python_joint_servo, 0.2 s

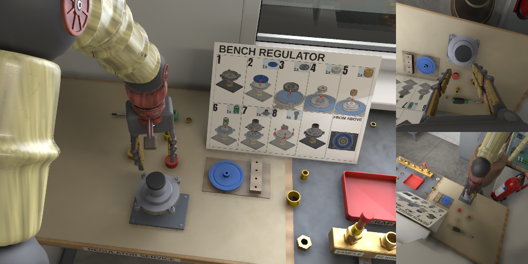R joints 7 4 37 106 1 32 -18, 491 -50 170, 2 0 -100, -20 98 0, 58. Torso joints 253. Camera -37 -179 950, 61 4 -79, 7 -100 1
arm.servo_j([0.114, 0.061, 0.641, 1.850, 0.012, 0.566, -0.322])
arm.gripper.move(0.058)
torso.move(0.253)

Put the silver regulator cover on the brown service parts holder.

arm.servo_j([0.131, -0.011, 0.646, 1.925, 0.007, 0.566, -0.161])
